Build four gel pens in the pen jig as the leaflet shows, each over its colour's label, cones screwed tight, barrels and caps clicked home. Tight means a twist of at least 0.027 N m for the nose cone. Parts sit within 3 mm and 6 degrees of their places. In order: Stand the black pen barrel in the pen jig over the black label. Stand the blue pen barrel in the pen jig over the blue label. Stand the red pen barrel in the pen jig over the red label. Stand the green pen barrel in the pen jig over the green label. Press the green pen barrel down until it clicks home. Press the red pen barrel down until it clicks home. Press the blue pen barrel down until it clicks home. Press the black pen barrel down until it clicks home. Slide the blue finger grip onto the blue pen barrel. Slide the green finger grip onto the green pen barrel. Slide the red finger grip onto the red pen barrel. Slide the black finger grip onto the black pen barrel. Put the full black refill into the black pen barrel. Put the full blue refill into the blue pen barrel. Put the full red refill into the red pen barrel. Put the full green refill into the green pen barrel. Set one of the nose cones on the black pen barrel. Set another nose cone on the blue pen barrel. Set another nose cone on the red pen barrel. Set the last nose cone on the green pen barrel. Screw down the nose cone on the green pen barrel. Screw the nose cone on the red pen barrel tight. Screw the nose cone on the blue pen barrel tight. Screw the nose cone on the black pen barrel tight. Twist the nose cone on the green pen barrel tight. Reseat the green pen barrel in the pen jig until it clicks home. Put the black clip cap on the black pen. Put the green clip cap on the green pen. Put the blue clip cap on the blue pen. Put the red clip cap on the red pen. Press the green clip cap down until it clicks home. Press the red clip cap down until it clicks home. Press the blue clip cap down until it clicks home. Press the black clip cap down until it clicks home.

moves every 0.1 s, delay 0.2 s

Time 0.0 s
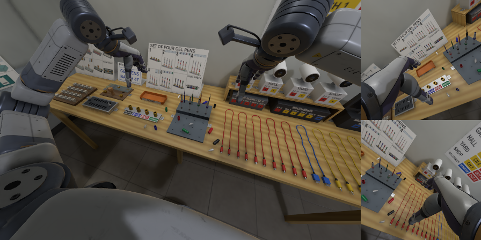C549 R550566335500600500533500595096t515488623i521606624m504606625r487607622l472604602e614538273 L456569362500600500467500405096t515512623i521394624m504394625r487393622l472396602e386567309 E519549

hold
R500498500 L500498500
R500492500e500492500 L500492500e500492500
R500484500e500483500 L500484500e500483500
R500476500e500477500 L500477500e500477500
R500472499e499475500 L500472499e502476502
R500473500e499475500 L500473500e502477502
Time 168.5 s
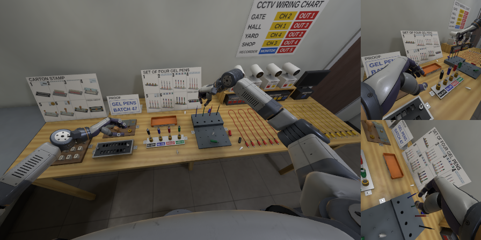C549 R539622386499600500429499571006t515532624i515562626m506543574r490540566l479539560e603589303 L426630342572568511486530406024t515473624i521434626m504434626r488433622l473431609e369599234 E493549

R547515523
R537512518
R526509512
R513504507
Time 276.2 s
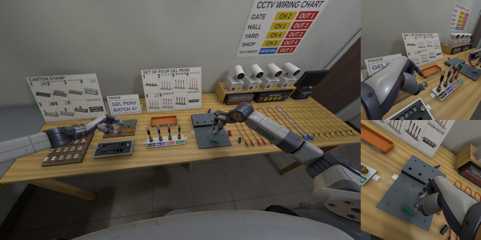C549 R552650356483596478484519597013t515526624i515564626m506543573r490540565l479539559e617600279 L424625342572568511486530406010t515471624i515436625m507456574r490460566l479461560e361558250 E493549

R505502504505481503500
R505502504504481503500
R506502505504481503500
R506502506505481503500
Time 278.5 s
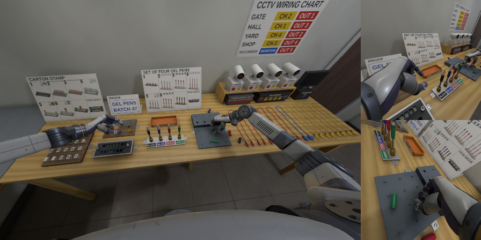C549 R556661363485597483425500566011t515528624i515565626m507543574r490540566l479539560e613604282 L424625342572568511486530406010t515471624i515436625m507456574r490460566l479461560e361558250 E493549

hold
hold
hold
Rt500504500i500495500
hold
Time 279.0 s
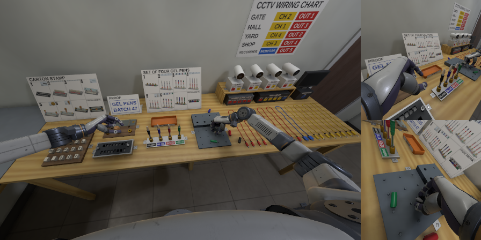C549 R556663363485598483425500566011t515528624i515565626m507543574r490540566l479539560e612605282 L424625342572568511486530406010t515471624i515436625m507456574r490460566l479461560e361558250 E493549

Rt500505500i501494500
R499504500t500506500i501494500
Ri501494500
Rt499507500i500494500
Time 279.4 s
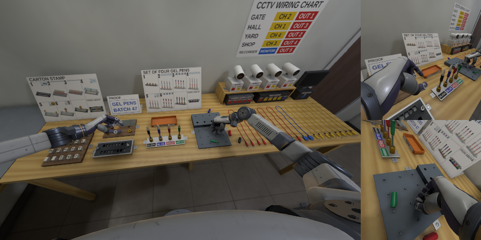C549 R556662363485598483425500566007t515530625i516559626m507543574r490540566l479539560e612605282 L424625342572568511486530406010t515471624i515436625m507456574r490460566l479461560e361558250 E493549

Rt499508499i500494499
Rt499506499i500496499
Rt500506498m500500499r500500499l500500499
Rm500500498r500500498l500500498
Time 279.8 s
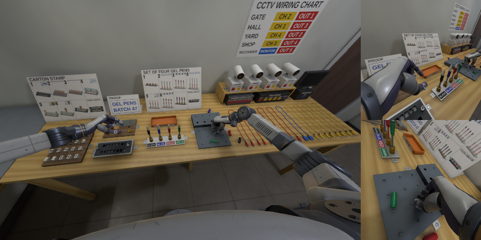C549 R556662363485598483425500566002t515531626i516554626m507543574r490540566l479539560e612605282 L424625342572568511486530406010t515471624i515436625m507456574r490460566l479461560e361558250 E493549

hold
Rm500500498r500501498
hold
hold
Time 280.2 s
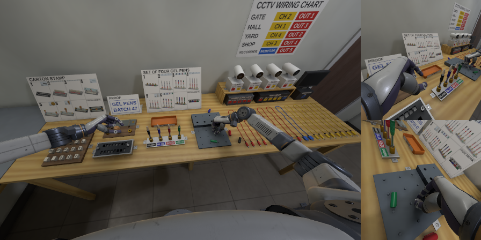C549 R556662363485598483425500566002t516532625i516555626m507543572r490540564l479539558e612605282 L424625342572568511486530406010t515471624i515436625m507456574r490460566l479461560e361558250 E493549

R497489499501500500500e506493500
R494474498503499499500
R487466497509498498500
R479469493515496497500
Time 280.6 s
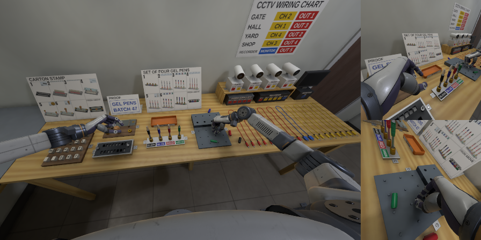C549 R555658362486598485425500566002t515533625i516555626m507543571r490541563l479539558e614602281 L424625342572568511486530406010t515471624i515436625m507456574r490460566l479461560e361558249 E493549

R473472490518496496500
R471473491519496495500
R471474491518496494500
R472474492518495494500
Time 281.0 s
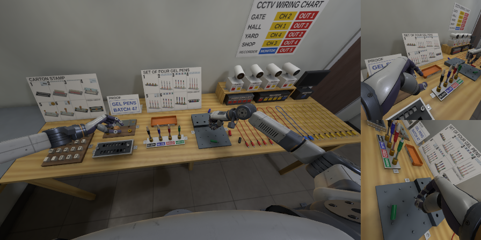C549 R545646360492599507421490561002t515533625i516555626m507543571r490541563l479539558e618600279 L424625342572568511486530406010t515471624i515436625m507456574r490460566l479461560e361558250 E493549

R472475491518495494500
R472476491518495494500
R472477491518496493500
R472477492518496493500
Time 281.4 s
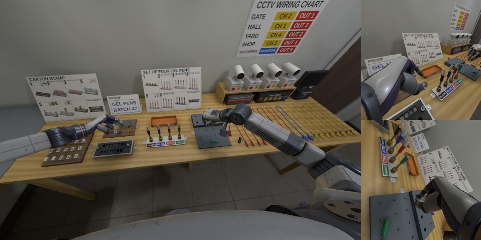C549 R534635358500595532416482552002t515533625i516555626m507543571r490541563l479539558e617601278 L424625342572568511486530406010t515471624i515436625m507456574r490460566l479461560e361558250 E493549

R471479492518496493500
R471482492518496492500
R474487492518497492500
R478491493518497492500
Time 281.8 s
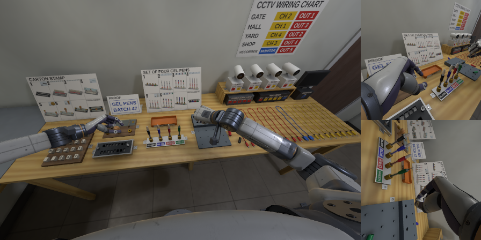C549 R524627356506585552412479543002t515533625i516555626m507543571r490541563l479539558e613605280 L424625342572568511486530406010t515471624i515436625m507456574r490460566l479461560e361558250 E493549

R481496494517497492500
R483498494517497491500
R484500495517498491500
R484500495518498491500
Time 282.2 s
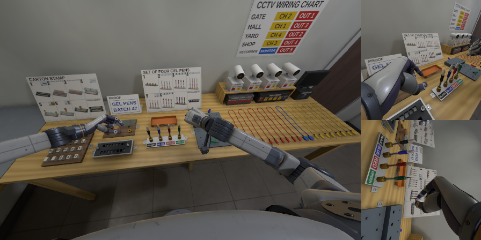C549 R515623354512569572408480534002t515533625i516555626m507543571r490541563l479539558e606612280 L424625342572568511486530406010t515471624i515436625m507456574r490460566l479461560e361558250 E493549

R483502495518498490500
R483502495518498490500
R483503495517498490500
R483503495517499490500
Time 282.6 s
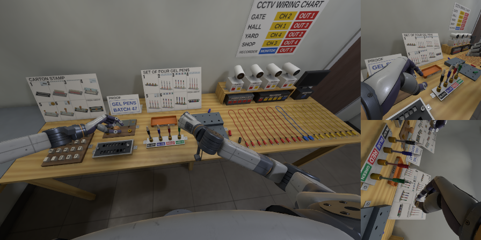C549 R509623352518547587405486527002t515533625i516555626m507543571r490541563l479539558e600619278 L424625342572568511486530406010t515471624i515436625m507456574r490460566l479461560e361558250 E493549

R483503495517499490500
R483503496517499490500
R484504497517500490500
R485505497516500491500e486510495
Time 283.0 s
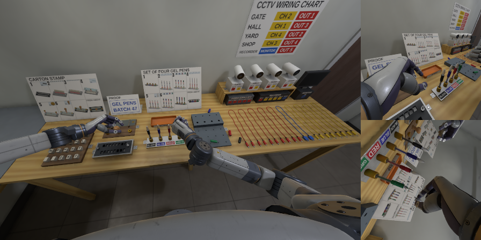C549 R502623351521522595403493523002t515533625i516555626m507543571r490541563l479539558e593625275 L424625342572568511486530406010t515471624i515436625m507456574r490460566l479461560e361558250 E493549

R489510497512500494500e490507495
R494513498506500497500
R497511499502500498500
hold
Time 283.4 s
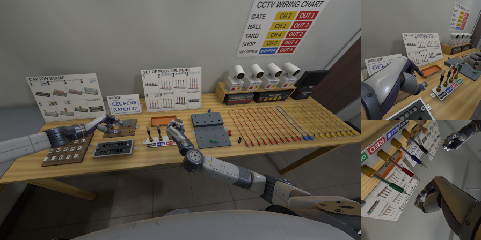C549 R497625349523501597403499523002t515533625i516555626m507543571r490541563l479539558e588629272 L424625342572568511486530406010t515471624i515436625m507456574r490460566l479461560e361558250 E493549

hold
hold
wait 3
R501499500497500503500
R502498501494500505500
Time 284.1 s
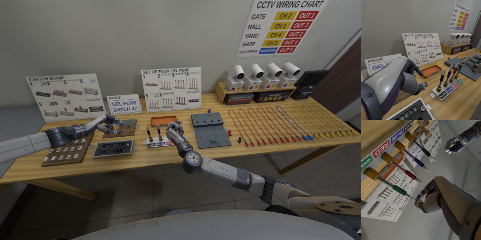C549 R496627349522500597403500522002t515533625i516555626m507543571r490541563l479539558e587630271 L424625342572568511486530406010t515471624i515436625m507456574r490460566l479461560e361558250 E493549

R502497501492500506500
R502497501492500505500
R502498500493500505500
R501499500495500503500
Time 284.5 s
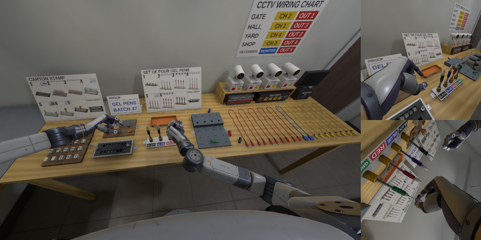C549 R497626350522511597403495523002t515533625i516555626m507543571r490541563l479539558e587629272 L424625342572568511486530406010t515471624i515436625m507456574r490460566l479461560e361558250 E493549

hold
R500499500
hold
hold
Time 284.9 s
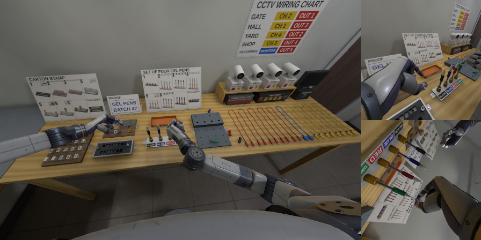C549 R497626350522516596403494523002t515533625i516555626m507543571r490541563l479539558e588629272 L424625342572568511486530406010t515471624i515436625m507456574r490460566l479461560e361558250 E493549

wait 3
R501499501495500502500
R501498502489500503500
R501496503485500504500
R501496502483500504500
R501495502482500505500
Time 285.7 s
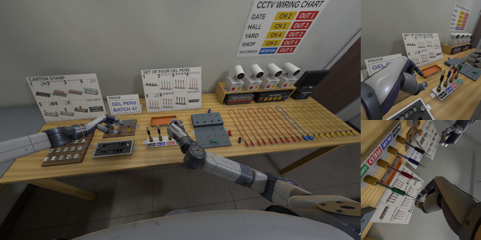C549 R498626350521525594403493524002t515533625i516555626m507543571r490541563l479539558e588627275 L424625342572568511486530406010t515471624i515436625m507456574r490460566l479461560e361558250 E493549

R501495502482500505500
R501496503482500505500
R501496503483500504500
R501497502487500503500
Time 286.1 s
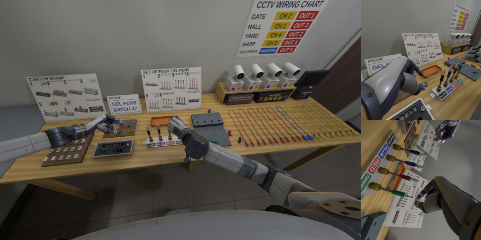C549 R498625351519549585403493525002t515533625i516555626m507543571r490541563l479539558e587624282 L424625342572568511486530406010t515471624i515436625m507456574r490460566l479461560e361558250 E493549

R500498501491500502500
R500499501495500502500
hold
hold
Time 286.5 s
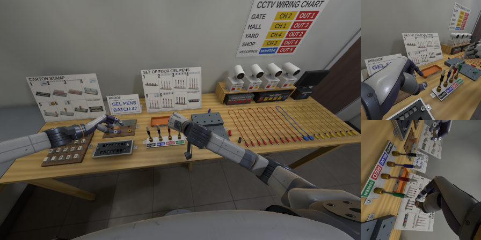C549 R498624351516563576404493526002t515533625i516555626m507543571r490541563l479539558e587621286 L424625342572568511486530406010t515471624i515436625m507456574r490460566l479461560e361558250 E493549

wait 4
R499501499499500501500
R497503498499500503500
R497507499
R499512500
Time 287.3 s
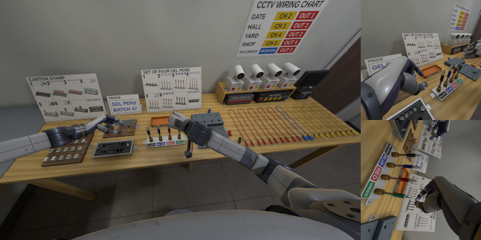C549 R498624351515564575404492526002t515533625i516555626m507543571r490541563l479539558e587622286 L424625342572568511486530406010t515471624i515436625m507456574r490460566l479461560e361558250 E493549

R500514500
R500514499
R500511500
R500509500
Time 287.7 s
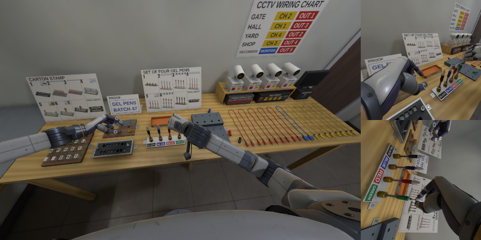C549 R497629351514565575404490526001t515533625i516555626m507543571r490541563l479539558e587623283 L424625342572568511486530406010t515471624i515436625m507456574r490460566l479461560e361558250 E493549

R500507500
hold
Ri501496499l500501499
hold
